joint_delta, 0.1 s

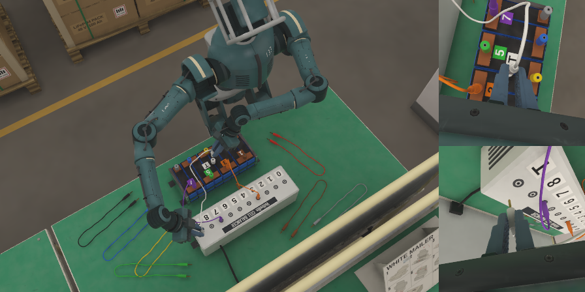R joints 105 68 -113 54 134 -77 -80, 532 -502 184, 31 49 -82, -86 51 -2, 10. L joints 94 -17 -91 88 -97 54 -162, 284 -293 184, 0 -57 -82, -100 0 0, 10. Torso joints 369. Base. Camera 948 -601 1617, -42 21 -88, 52 85 -4

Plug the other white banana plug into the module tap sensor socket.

R502535501549484513509490 L495503497501498495495490 B500500500
